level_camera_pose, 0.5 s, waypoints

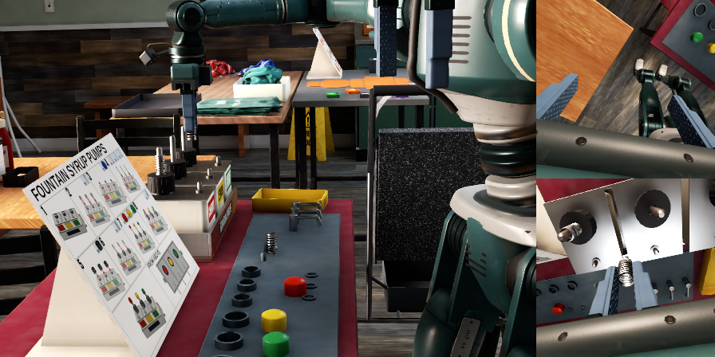R -161 263 1615, 0 100 -1, 9 1 100, 18. L 141 89 843, 0 100 0, -26 0 96, 110. Base. Camera 499, -1 23 97, 100 3 0
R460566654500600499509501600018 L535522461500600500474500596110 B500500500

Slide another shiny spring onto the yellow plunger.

R448563668499600500509500600000
